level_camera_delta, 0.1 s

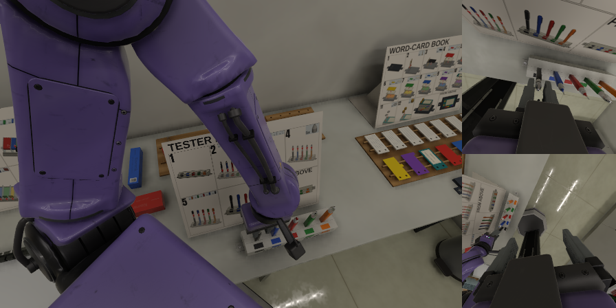R 346 255 83, 0 100 0, 81 0 -59, 94. L 71 540 170, 0 100 0, 96 0 28, 21. Base. Head 36 54. Camera 671, 0 81 59, 100 0 0

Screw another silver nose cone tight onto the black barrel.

R500500500500500500500 L499500500500436500500 B500500500 E499500
